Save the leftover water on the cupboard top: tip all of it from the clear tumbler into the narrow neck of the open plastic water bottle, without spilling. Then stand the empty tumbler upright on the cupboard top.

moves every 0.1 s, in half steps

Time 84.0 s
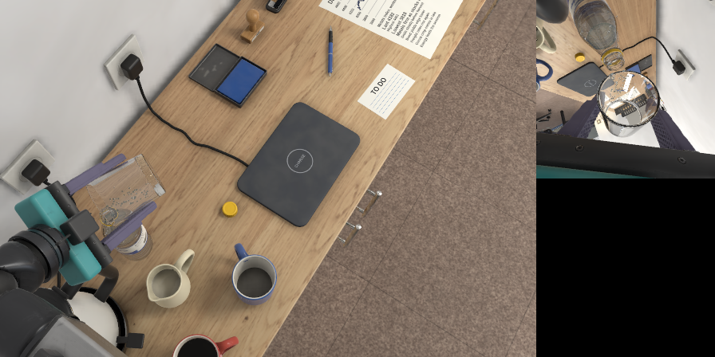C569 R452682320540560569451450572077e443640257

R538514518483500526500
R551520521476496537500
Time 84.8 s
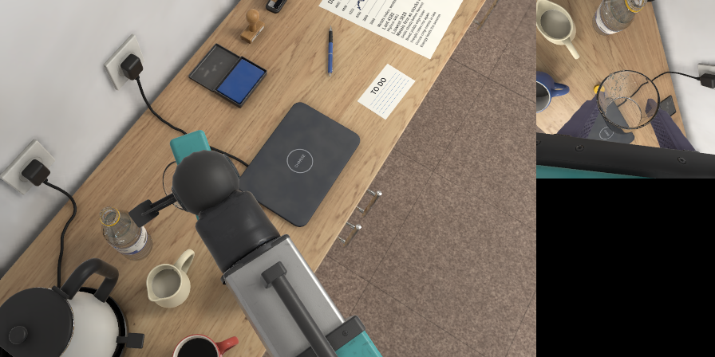C569 R475692325486592537466460585077e499629278

R555528486462484542500
R552532480458484541500
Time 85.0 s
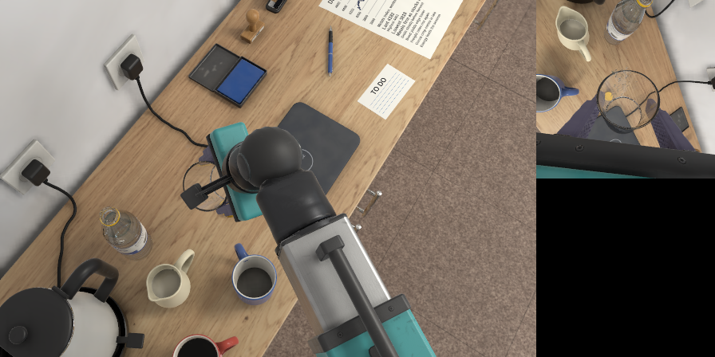C569 R483697324465592519467469589077e513631285

R552532474458484541500
R549534471458482539500
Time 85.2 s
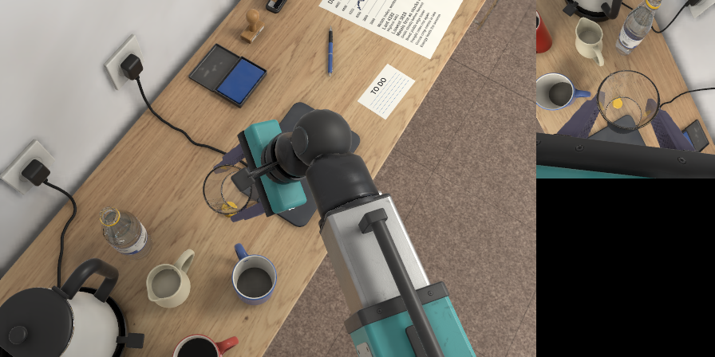C569 R488700321451587502465478591077e527637293

R547534469456482537500
R542538465454484535500
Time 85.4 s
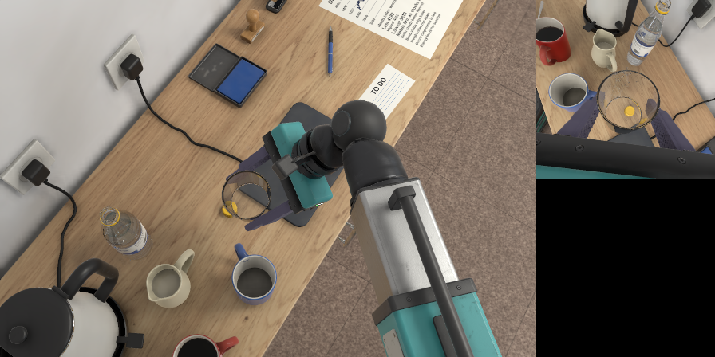C569 R493704317439578485462488592077e538645302

R541542465455482533500
R549562471468480522500
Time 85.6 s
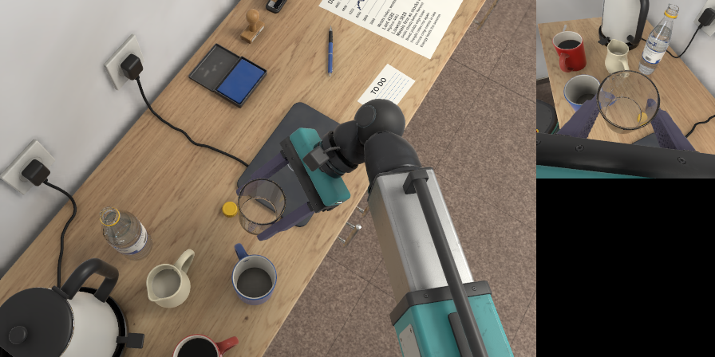C569 R498709314432567469456498590077e547655309

R558584478485478508500
R546588483496484500500
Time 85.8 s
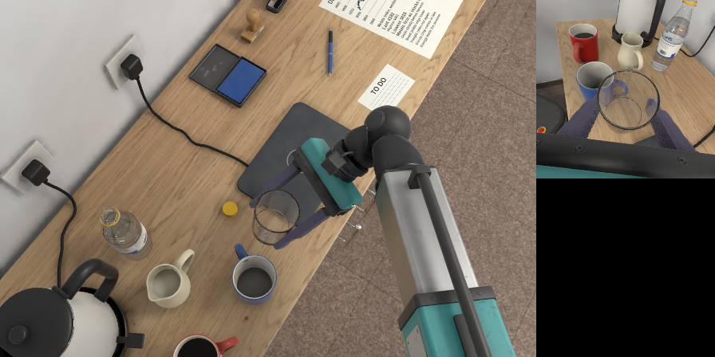C569 R503717312433564462451500587077e552666314

R529578491
R516560496
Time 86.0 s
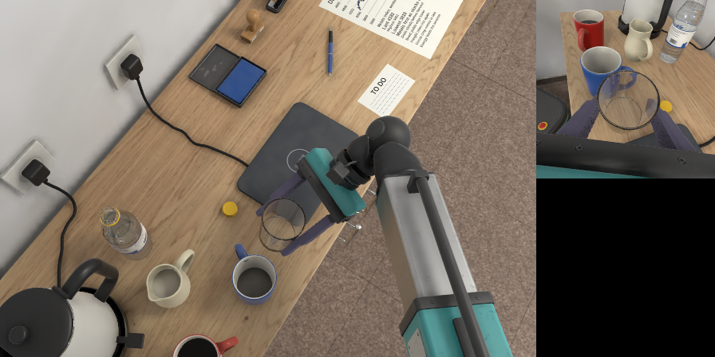C569 R506726311434564460448500586077e554674315

R508544499
R504532500
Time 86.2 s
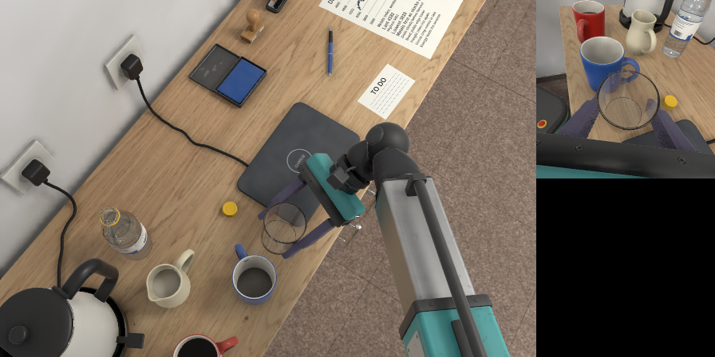C569 R507732311434564460448500586077e555678315

R502522500
R502514500
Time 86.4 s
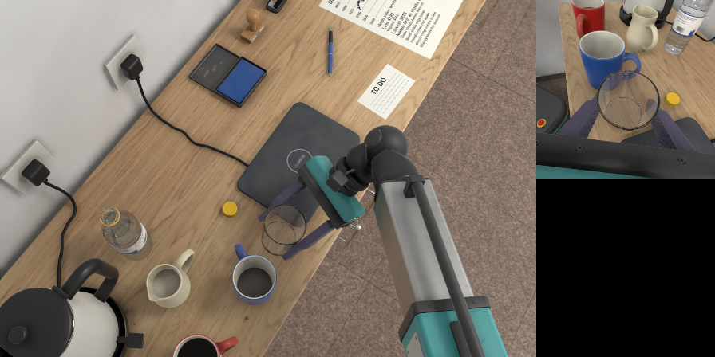C569 R507734311435565461448500586077e555681315

R500510500
hold
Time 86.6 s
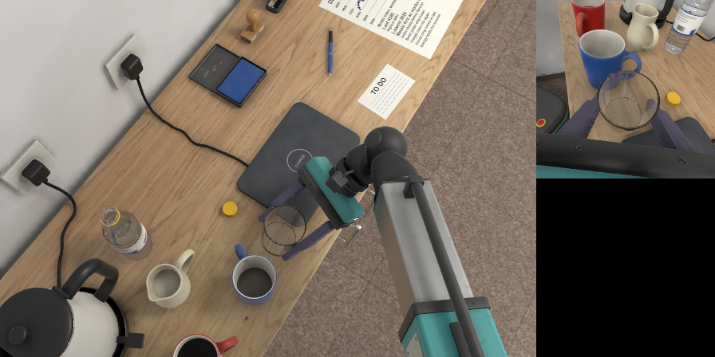C569 R507734311435565461448500586077e555681315

hold
hold
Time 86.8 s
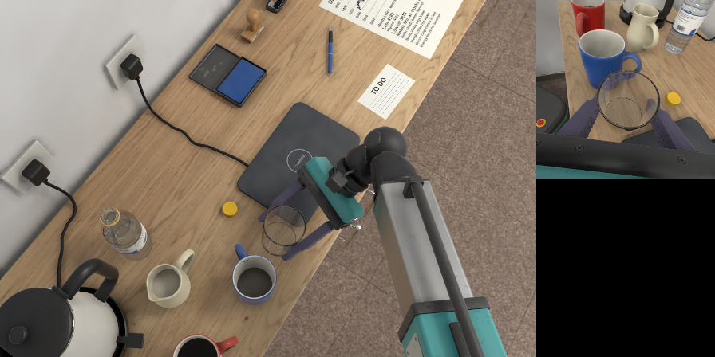C569 R507734311435565461448500586077e555681315

R502506502500500500531
hold
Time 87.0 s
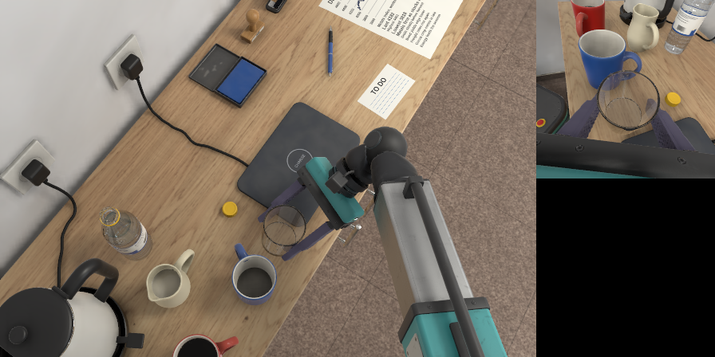C569 R507734311435565461448500586077e555681315

hold
hold
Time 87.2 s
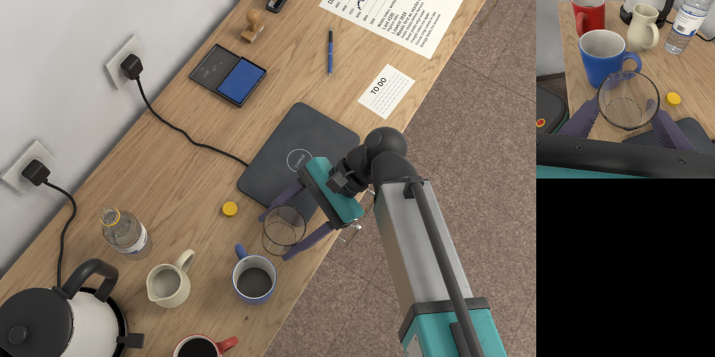C569 R507734311434564461448500586077e555681315

hold
hold
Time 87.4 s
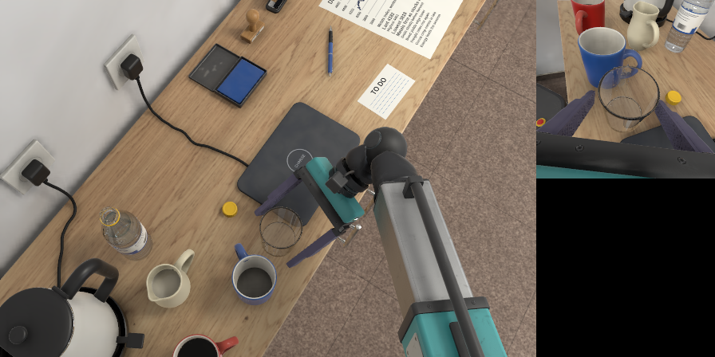C569 R507735311435565461448500586108e555682315

hold
hold
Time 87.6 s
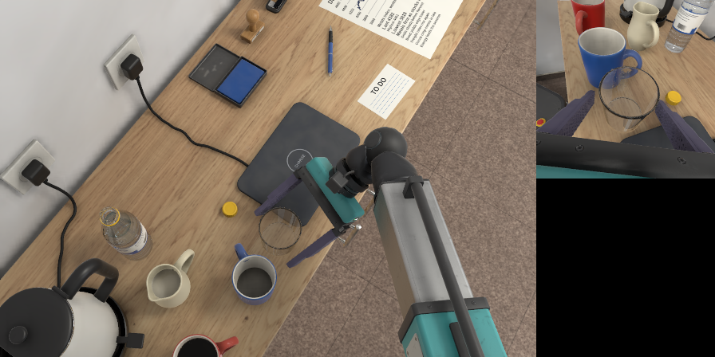C569 R507735311435565461448500586108e555682315

R502496502
R506492503
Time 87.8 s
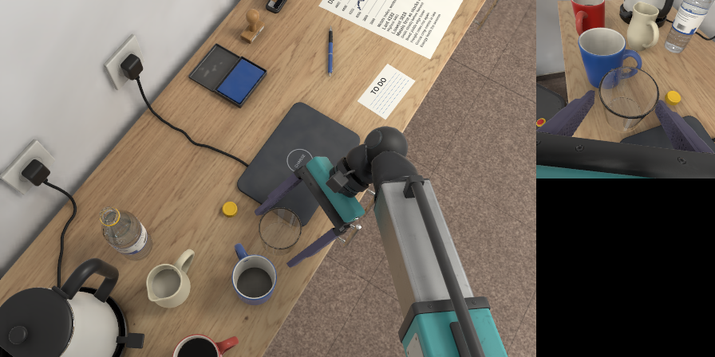C569 R508735311435565461448500586108e555682315

R517482508
R528470517
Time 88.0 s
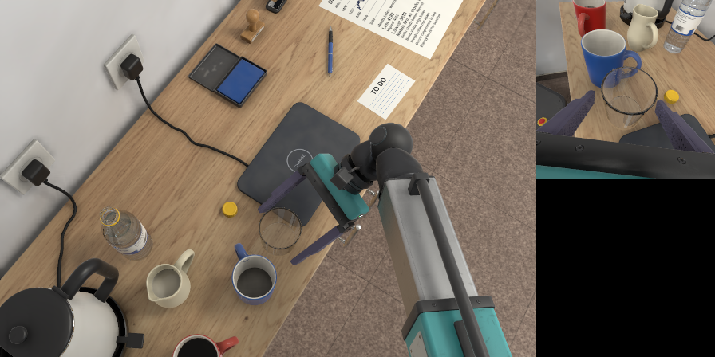C569 R510732312435565461448500586108e557680316

R537456524
R543442527
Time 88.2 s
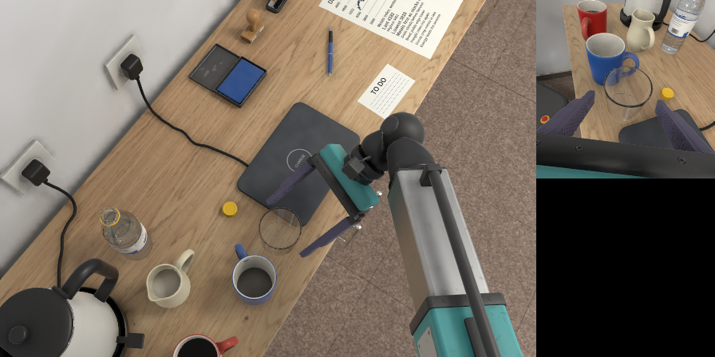C569 R514727315435565461449500586108e560676318

R547432529
R545426527
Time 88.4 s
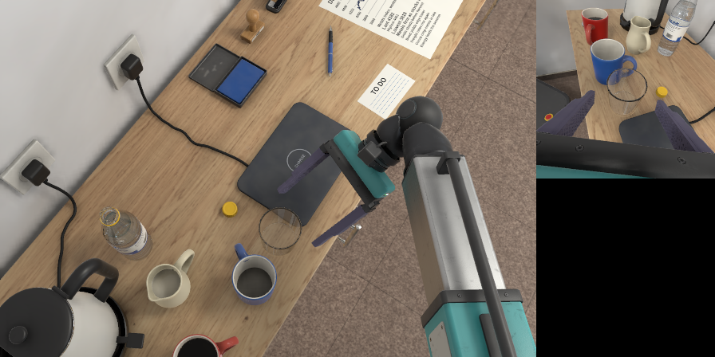C569 R518721318435565461449500586108e564670321

R541430522
R530438517
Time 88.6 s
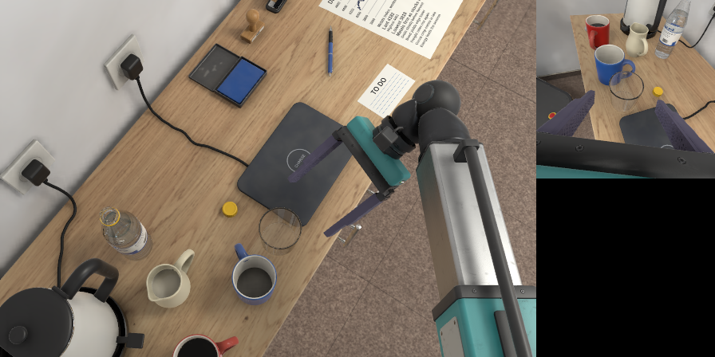C569 R523712321435565461449500586108e568663323

R522450514
R513466509
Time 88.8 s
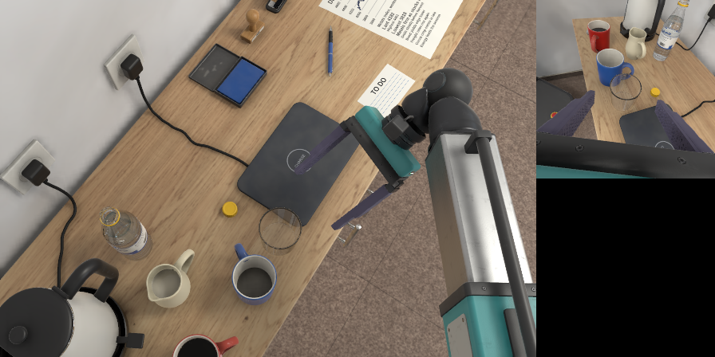C569 R525708322435565461449500586108e570658324

R506482503
hold
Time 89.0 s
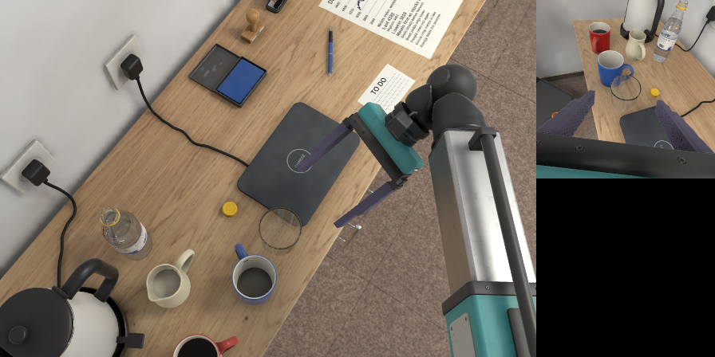C569 R526705322435565461448500586108e571656325

hold
hold
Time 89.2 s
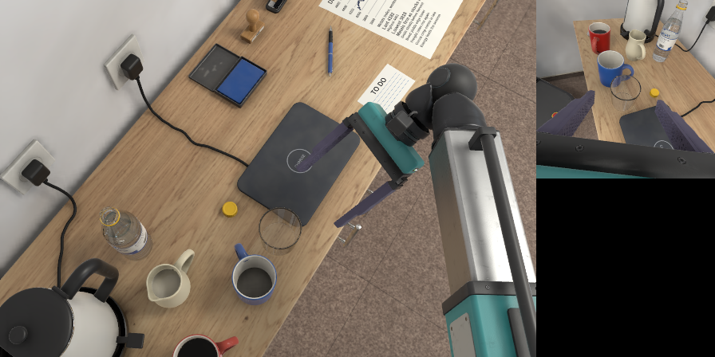C569 R526705322435565461448500586108e571656325

hold
hold
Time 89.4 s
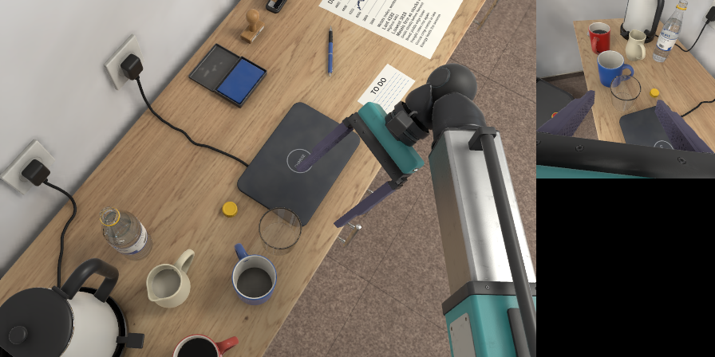C569 R526705322435565461448500586108e571656325

hold
hold
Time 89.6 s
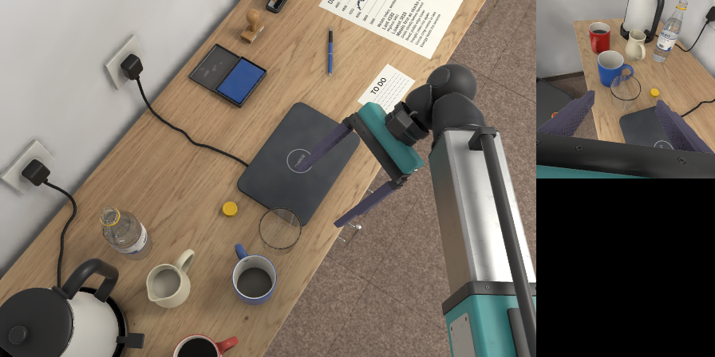C569 R526705322435565461448500586108e571656325

hold
hold
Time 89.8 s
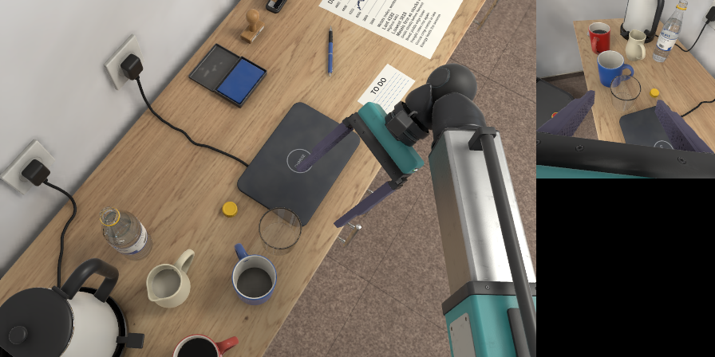C569 R526705322435565461448500586108e571656325

hold
hold
